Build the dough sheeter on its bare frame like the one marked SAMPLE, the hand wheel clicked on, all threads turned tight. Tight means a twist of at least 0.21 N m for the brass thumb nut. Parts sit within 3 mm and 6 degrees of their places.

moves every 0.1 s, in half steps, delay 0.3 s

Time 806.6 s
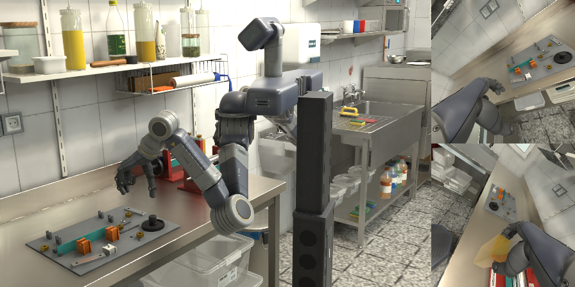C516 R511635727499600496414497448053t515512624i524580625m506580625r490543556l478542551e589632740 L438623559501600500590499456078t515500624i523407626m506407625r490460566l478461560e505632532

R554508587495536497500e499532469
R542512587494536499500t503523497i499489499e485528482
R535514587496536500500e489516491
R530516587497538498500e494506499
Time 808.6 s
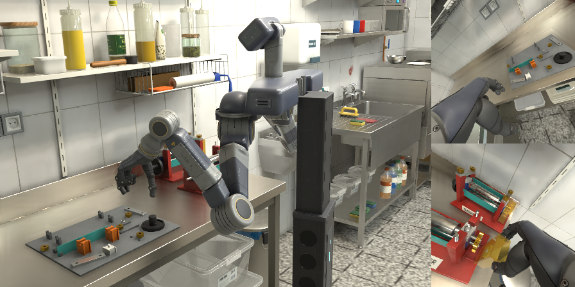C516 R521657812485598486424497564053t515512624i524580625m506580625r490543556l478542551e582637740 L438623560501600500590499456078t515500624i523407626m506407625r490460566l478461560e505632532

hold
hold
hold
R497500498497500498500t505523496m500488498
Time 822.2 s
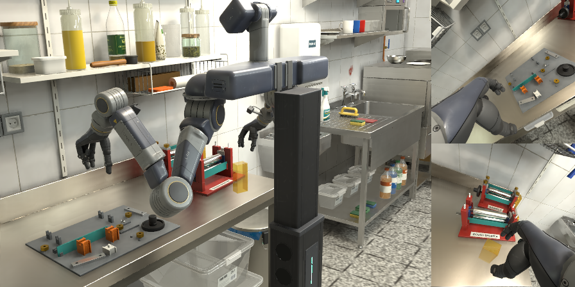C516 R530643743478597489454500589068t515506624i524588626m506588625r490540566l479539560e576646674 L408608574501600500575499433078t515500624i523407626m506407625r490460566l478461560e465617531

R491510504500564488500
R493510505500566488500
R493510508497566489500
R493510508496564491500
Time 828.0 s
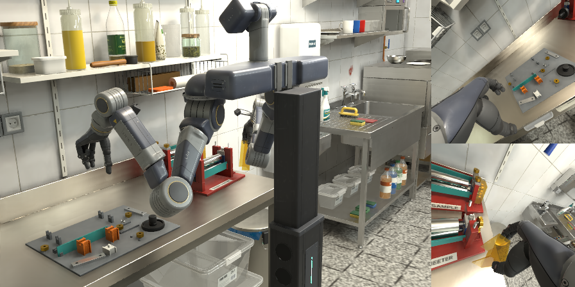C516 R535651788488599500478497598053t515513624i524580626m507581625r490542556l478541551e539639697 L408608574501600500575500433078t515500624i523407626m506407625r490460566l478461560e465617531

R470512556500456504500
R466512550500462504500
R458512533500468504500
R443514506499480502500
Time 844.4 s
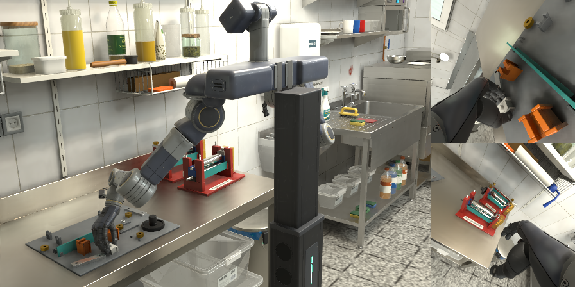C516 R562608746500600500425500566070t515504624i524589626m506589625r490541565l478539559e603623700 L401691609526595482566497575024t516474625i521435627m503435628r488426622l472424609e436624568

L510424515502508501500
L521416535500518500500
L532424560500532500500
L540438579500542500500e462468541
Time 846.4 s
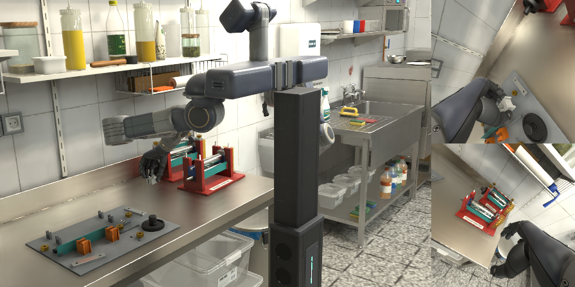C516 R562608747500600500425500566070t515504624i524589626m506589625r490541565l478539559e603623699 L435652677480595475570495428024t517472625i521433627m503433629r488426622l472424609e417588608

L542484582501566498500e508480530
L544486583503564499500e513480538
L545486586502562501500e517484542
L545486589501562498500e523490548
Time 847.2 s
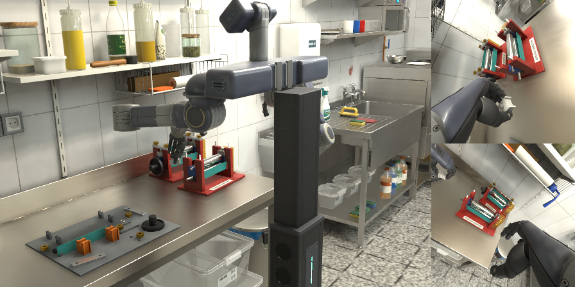C516 R562608747500600500425500566070t515504624i524589626m506589625r490541565l478539559e603623699 L455646716468595501479495402024t517472625i521433627m503433629r488426622l472424609e423581624

L542502587503532499500e570524571
L538508578501520498500
L525522549
L511532518
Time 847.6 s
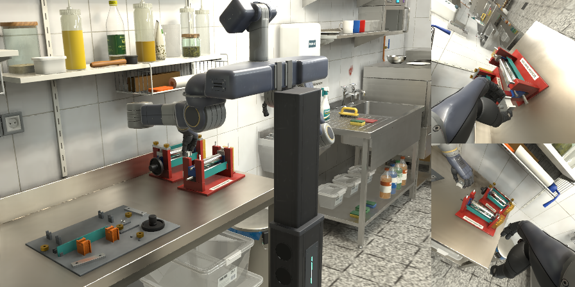C516 R562608747500600500425500566070t515504624i524589626m506589625r490541565l478539559e603623699 L465644737472595513444495417024t517472625i521433627m503433629r488426622l472424609e434583638

L500522500
hold
L498498496502500501500
L499498497
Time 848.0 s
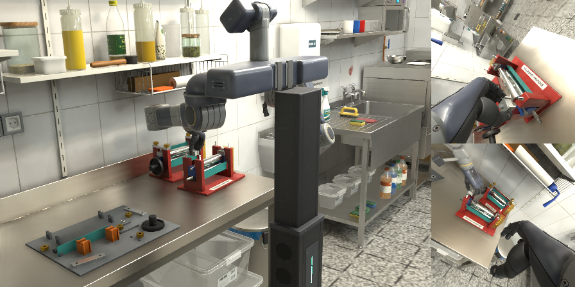C516 R563608747500600500425500566070t515504624i524589626m506589625r490541565l478539559e603623699 L471649749473595516437495423024t517472625i521433627m503433629r488426622l472424609e446588648

L502500497
L500502493505502503500
L499506490510504503500
L497508489510502503500
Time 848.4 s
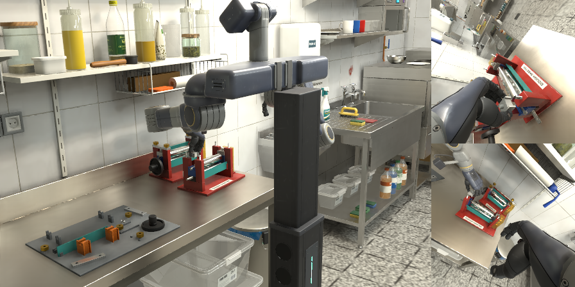C516 R562608746500600500425500566070t515504624i524589626m506589625r490541565l478539559e603623699 L471650749473595517437496423024t517472625i521433627m503433629r488426622l472424609e446588648

L499508490506502501500
L500508493
L502508497
L501508498
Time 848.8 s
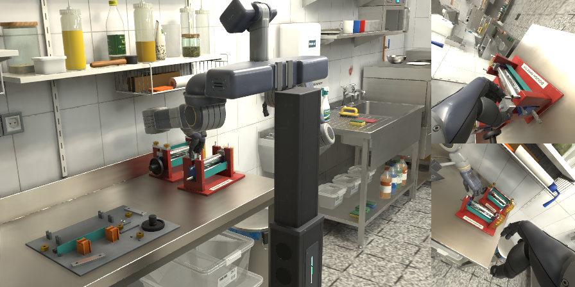C516 R562608747500600500425500566070t515504624i524589626m506589625r490541565l478539559e603623699 L471652748472593522435498424024t517472625i521433627m503433629r488426622l472424609e443590645

L501508498
L500504496
hold
hold
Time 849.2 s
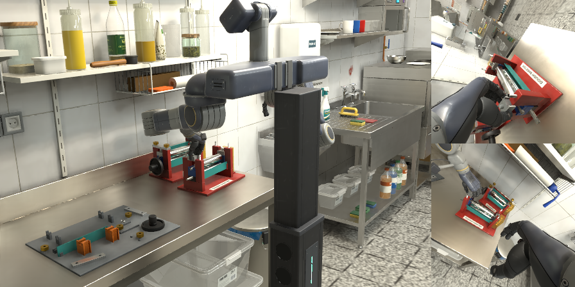C516 R562608747500600500425500566070t515504624i524589626m506589625r490541565l478539559e603623699 L471654748472593523435499424024t517472625i521433627m503433629r488426622l472424609e443591645

hold
L502498497502500501500
hold
L500506496
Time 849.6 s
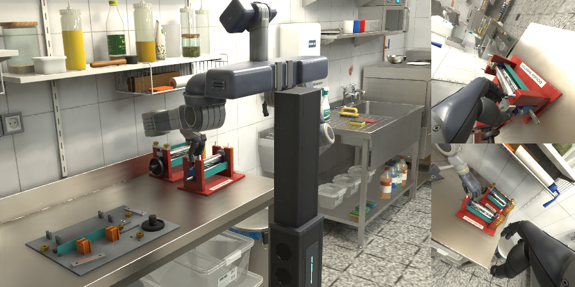C516 R562608747500600500425500566070t515504624i524589626m506589625r490541565l478539559e603623699 L470655748472593523435499424024t517472625i521433627m503433629r488426622l472424609e443592645

L500520496
L500528496
L499524497499502502500e512508507
L500516496
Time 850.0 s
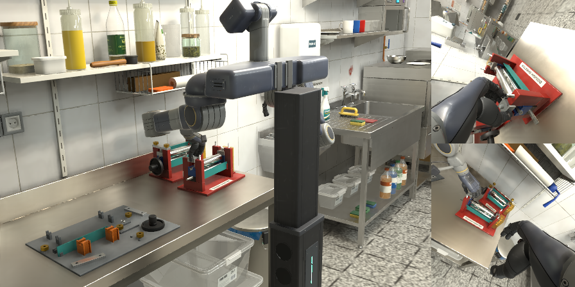C516 R562608747500600500425500566070t515504624i524589626m506589625r490541565l478539559e603623699 L471656748471593523435499424024t517472625i521433627m503433629r488426622l472424609e444592645

hold
hold
hold
hold
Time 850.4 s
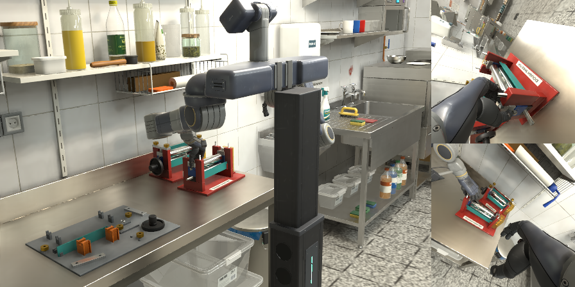C516 R562608747500600500425500566070t515504624i524589626m506589625r490541565l478539559e603623699 L471661748471593523434498425024t518472625i521433627m503433629r488426622l472424609e445594645

hold
hold
L500496496
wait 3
Lt498499500i500507499m500504499
Lt500501500i500501500m500501500
Lt500501500i500498500m500498500r500498500l500498500
Lt500501500i500497500m500497500r500497500l500497500
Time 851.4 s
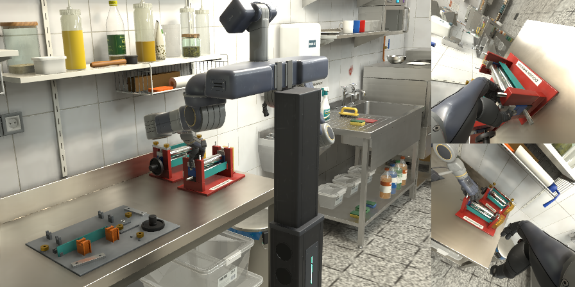C516 R562608747500600500425500566070t515504624i524589626m506589625r490541565l478539559e603623699 L470661748471593523434498425023t518472625i521432627m503433629r488426622l472424609e445595645

Lt500502499i500496499m500496499r500495500l500495500
Lt499507499i500494499m500491498r500492500l500492500
Lt498508499i500494498m501492497r500491500l500492500
Lt498505500i500497499m501496498r500496500l500497500
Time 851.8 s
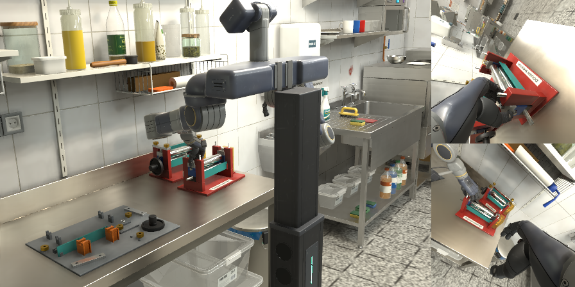C516 R562608747500600500425500566070t515504624i524589626m506589625r490541565l478539559e603623699 L470661748471593523434498425028t518474626i521430627m503431629r488425622l472422609e445595645

Lm501499498r500501500l501502500
Lt499499500m500501499r500505500l501505500
L502486497m500501499r500507500l500506500
L502462497i500499500m500501500r500507500l500507500
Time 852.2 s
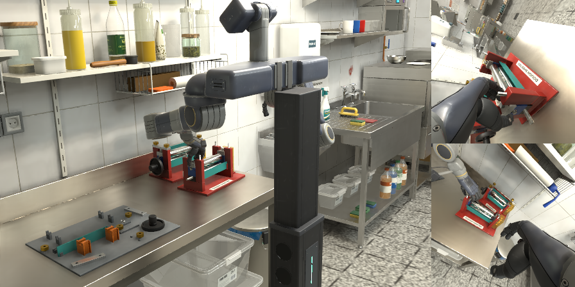C516 R562608746500600500425500566070t515504624i524589626m506589625r490541565l478539559e603623700 L470661748471593523434498425041t516481625i521426625m504425626r488416622l472414609e445594645

L496436491500502500500
L490418478499508497500i500501500e469464486
L477422456498516496500e454468468
L462442434496522495500e444484449
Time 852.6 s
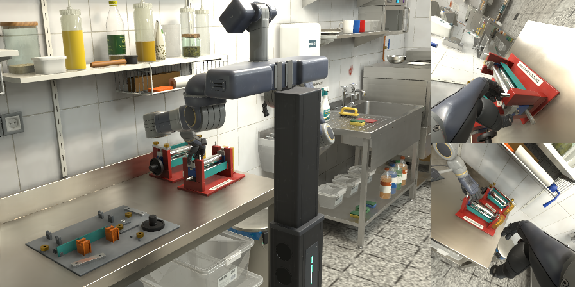C516 R562608747500600500425500566070t515504624i524589626m506589625r490541565l478539559e603623699 L471657748471593523434498425040t515481625i521425625m504426625r488423622l472421609e444593645

L458470425496522495500
L463496432495518497500
L477510452497512498500
L491506479
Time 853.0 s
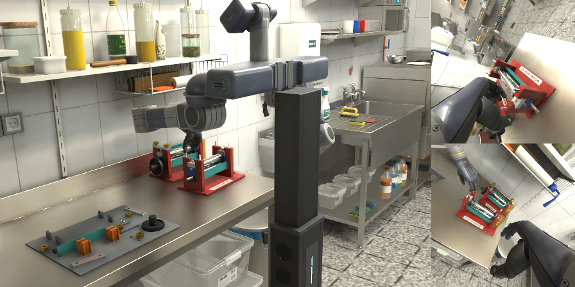C516 R562608747500600500425500566070t515504624i524589626m506589625r490541565l478539559e603623699 L466642740475594524427498432039t515480625i521426625m504426625r488425622l473424609e434587638

L500502493
hold
hold
hold
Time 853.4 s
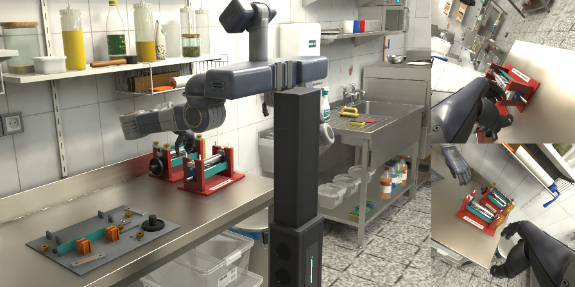C516 R562608746500600500425500566070t515504624i524589626m506589625r490541565l478539559e603623699 L460642730479595525421499439039t515480625i521426625m504426625r488425622l473424609e428589629

hold
L499500495
L498500496
hold
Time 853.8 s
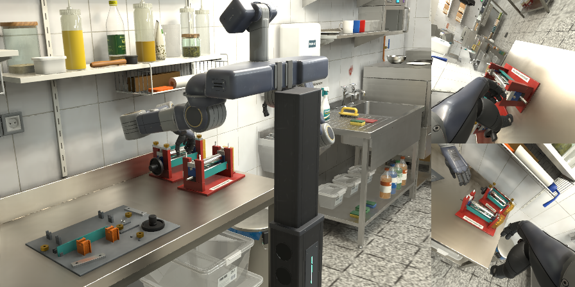C516 R562608747500600500425500566070t515504624i524589626m506589625r490541565l478539559e603623699 L461643730479595525421498439039t515480625i521426625m504426625r488425622l473424609e428590629

hold
hold
hold
L500498496t500503500i500495501m500498500r500502499
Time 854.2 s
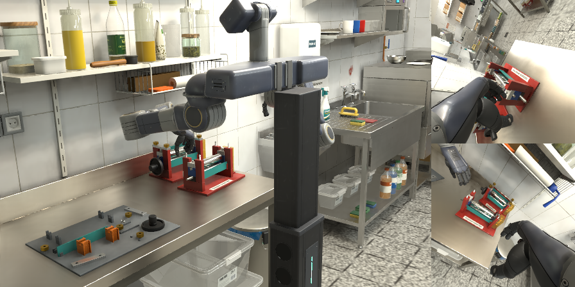C516 R562608747500600500425500566070t515504624i524589626m506589625r490541565l478539559e603623699 L460643730479595525421498439039t515480625i521426625m504426625r488425622l473424609e428590629

Lt500513501i501485502m500490501r500514494l501506499
Lt500524500i502476500m501479501r501530476l504524491
Lt500527498i502477498m502473500r502532457l507537470
Lt500520497i502484497m502478499r501519454l505528458
Li501491498r501506473l503513464
Lr501500490l500501479
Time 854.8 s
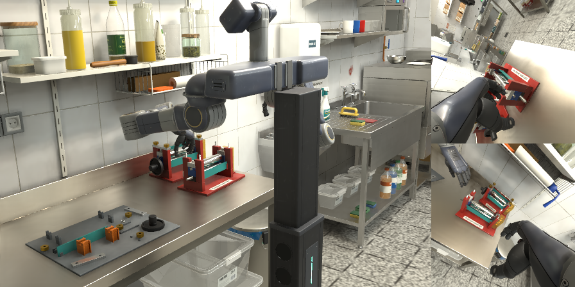C516 R562608746500600500425500566070t515504624i524589626m506589625r490541565l478539559e603623699 L460643730479595525421498439063t515492626i522412627m504416626r489441614l474433607e428590629

Lm500498500r500500498
Lr500500498l500499497
Lr500500498l500500499 B499506496
Lr500500498 B498518488
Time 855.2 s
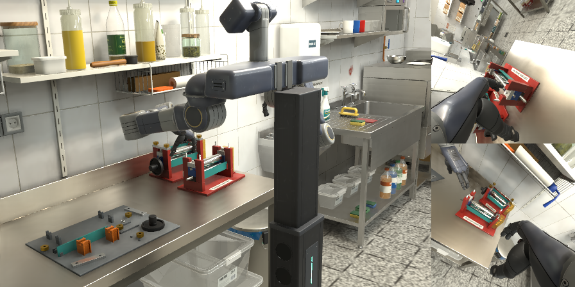C516 R562608747500600500425500566070t515504624i524589626m506589625r490541565l478539559e603623699 L460643730479595525421498439096t515512623i524395624m506395625r490461571l479461563e428590629

Lr500500498l500500499 B497532477
B496544469
B496554463
Lr500499499 B496559459
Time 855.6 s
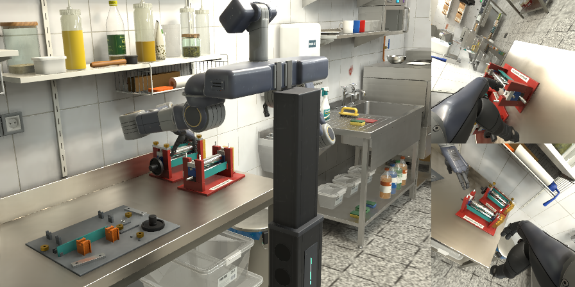C516 R563609745499600499426500567070t515504624i524589626m506589625r490541565l478539559e603623696 L461643730479595524420498440096t515512623i524394624m506393626r490460568l478461560e426590628

B496560458
B495557460
B496550464
B497540471
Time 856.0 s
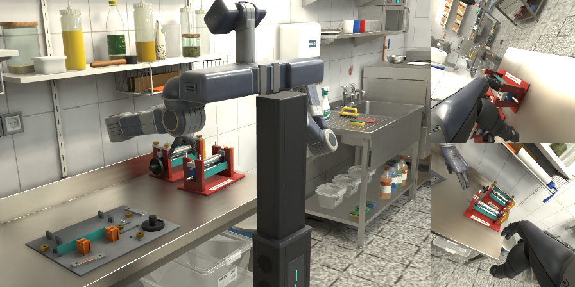C516 R562608722500600500434500575070t515504624i524589626m506589625r490541565l478539559e597623671 L459643718482595527414498449096t515512623i524394624m506393626r490460567l478461559e414590622

B498527480
B498513490
hold
hold
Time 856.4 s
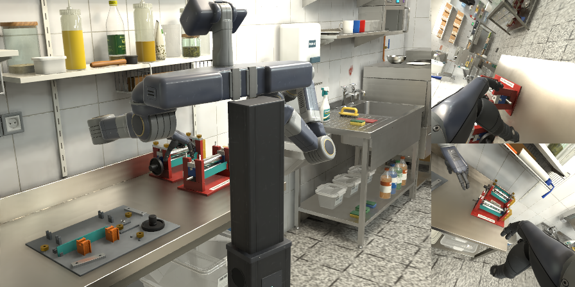C516 R560608701500600500442500582070t515504624i524589626m506589625r490541565l478539559e590623647 L457643709486595529409499459096t515512623i524394624m506393626r490460566l478461559e403590619

hold
hold
hold
hold
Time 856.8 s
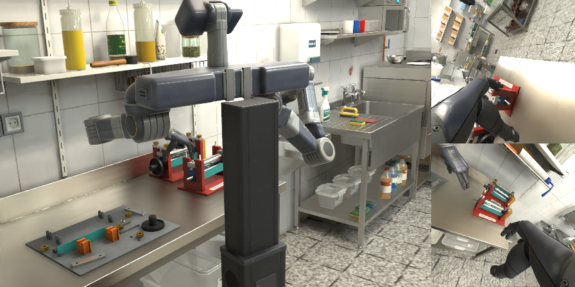C516 R560608699500600500444500583070t515504624i524589626m506589625r490541565l478539559e588623643 L457643708486595529408498461096t515512623i524394624m506393626r490460566l478461559e401590618

hold
hold
hold
L501498498
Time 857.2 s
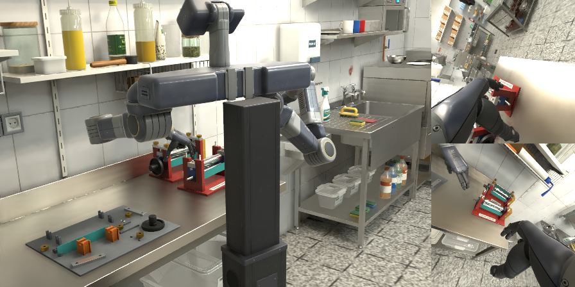C516 R560608699500600500444500583070t515504624i524589626m506589625r490541565l478539559e588623643 L457643708486595529408498461096t515512623i524394624m506393626r490460566l478461559e401590618

L489492487500502500500t500487502i500511501m500508500
L469480466500504500500t500482502i500516501m500512500
L449476445498510499500t500484501i500514501m500511500
L436484428495518497500t500489500i500512500m500511500e452506444
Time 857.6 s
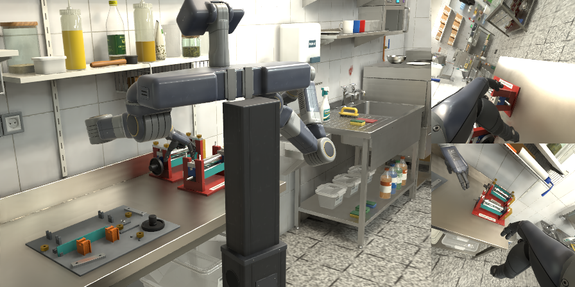C516 R561608699500600500444500583070t515504624i524589626m506589625r490541565l478539559e588623643 L457643708486595529408498461096t515512623i524394624m506393626r490460566l478461559e401590618

L429496419492524498500t500489500i500512500m500512500e455510439
L426506420492526498500t500486500i500511500m500512500e462514441
L428510421492528498500t500487500i500511500m500512500e469516442
L428514421489532498500t500490500i500512500m500512500e477514452
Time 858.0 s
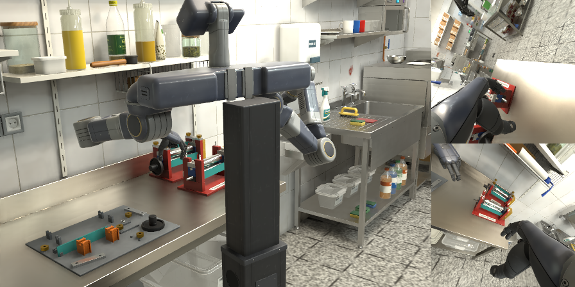C516 R560608699500600500444500583070t515504624i524589626m506589625r490541565l478539559e588623643 L448639698489595528405498468070t515494625i524412626m506406626r490460566l478461559e392590609

L428516421488534500500t500491500i500512500m500512500e481510457
L428518421488534500500t500491500i500512500m500513500e484504463
L428520421488534500500t500491500i500506500m500512500e487502467
L428524421488536500500t500496500i500504500m500506500e488498472
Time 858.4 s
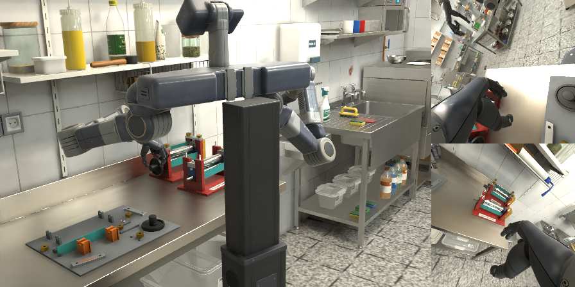C516 R560608699500600500444500583070t515504624i524589626m506589625r490541565l478539559e588623643 L432641681495597524401498489040t515479625i524426626m506422626r490460566l478461559e385593596

L428526421487536502500t500498499i500503499m500502499e490494478
L429526424489536503500t501490497i499506498m500505498r500500498l501500499
L430528425491534504500t500496499i500502499m500503499r500500499l501500500
L430532425490534506500t501491498i500504499m500505499r500500498l500500499e494496483
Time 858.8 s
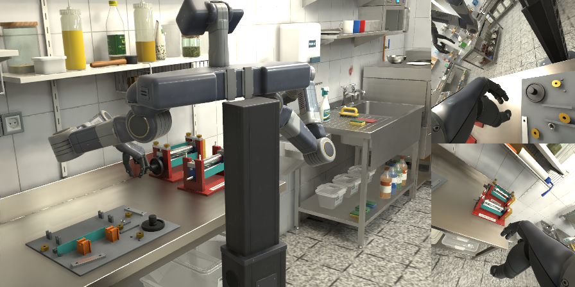C516 R560608699500600500444500583070t515504624i524589626m506589625r490541565l478539559e588623643 L416646664500598517401498515018t515470625i524437626m506436626r490460566l478461559e381594588

L431536423490534506500t501488496i499505499m500506498r500500497l500500497e493492484
L432538426491532504500t499505501i500497501m500498501r500500501l500500501e494496483
L434542427491528504500e496500479
L436546431493526505500t499511503r500500502l500500502e497504485
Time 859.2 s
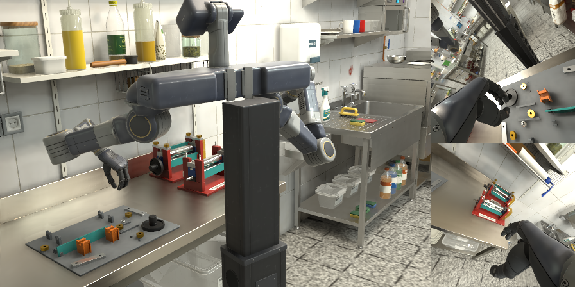C516 R560608699500600500444500583070t515504624i524589626m506589625r490541565l478539559e588623643 L401652648501599510408497540008t516464623i523441624m506440624r490460565l479461559e379594582

L440554435494522506500r500500501e499508486
L452562444495518504500
L465560457498512503500
L482552476
